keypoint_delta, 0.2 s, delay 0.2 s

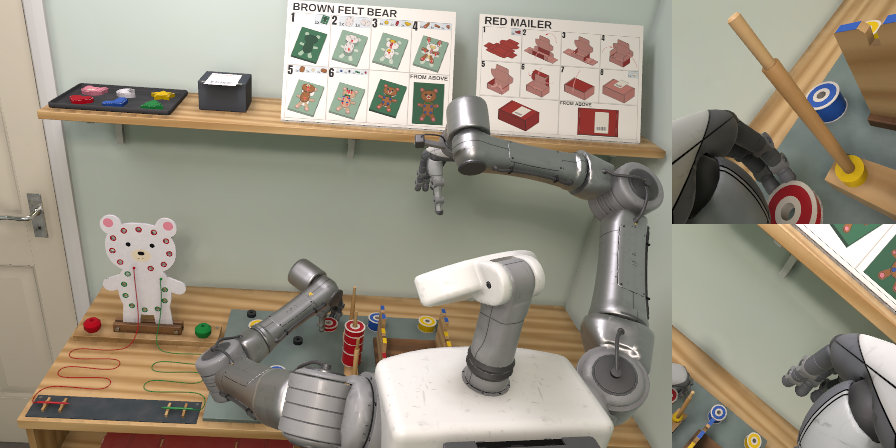R 238 496 1126, 0 100 0, -11 0 99, 104, tips 9 -10 133, 25 112 135, 7 113 135, -11 113 131. L 48 982 1304, 1 100 1, -50 1 -87, 48, tips 13 -19 134, 26 -82 136, 7 -83 136, -11 -44 64. Base. Camera 1058, 3 46 89, 100 -7 0

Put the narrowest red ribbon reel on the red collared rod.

R500500500500500500500500500 L503399494508500511493501485t501489499i499506499m500507499r500499497 B500500500
